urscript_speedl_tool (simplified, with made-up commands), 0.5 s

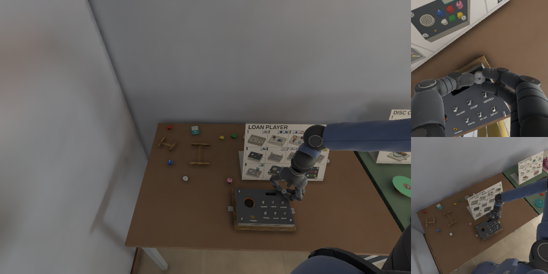R 365 865 438, 0 100 0, 80 0 -60, 12, tips 0 -20 158, 15 14 160, -15 14 161. Base. Camera 923, 0 74 67, 100 0 0

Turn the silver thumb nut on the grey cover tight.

speedl(in_tool([-0.001, 0.000, 0.001, 0.00, 0.00, 1.77]), a=5)
rq_move(255)
set_thumb([0.000, 0.000, 0.000])
set_index([0.000, 0.000, 0.000])
set_middle([0.000, 0.000, 0.000])
set_base([0.000, 0.000, 0.000])
